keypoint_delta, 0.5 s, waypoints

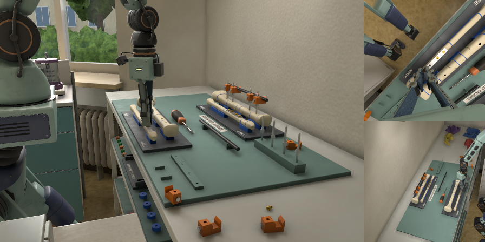R -103 277 928, 0 100 0, 23 -1 97, 7. Base. Camera 357, 0 29 96, 100 0 0

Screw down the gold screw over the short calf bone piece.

R500498501502499508499499493 B500500500
